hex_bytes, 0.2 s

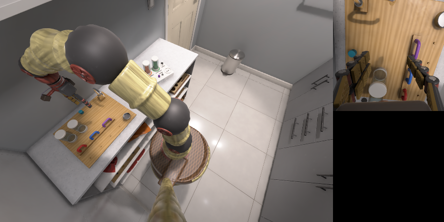R -492 593 352, 1 100 1, 92 -1 -40, 74. Base. Camera 795, 0 89 45, 100 0 0

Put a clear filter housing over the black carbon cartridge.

5CD74B8367FD7FF659710800800800
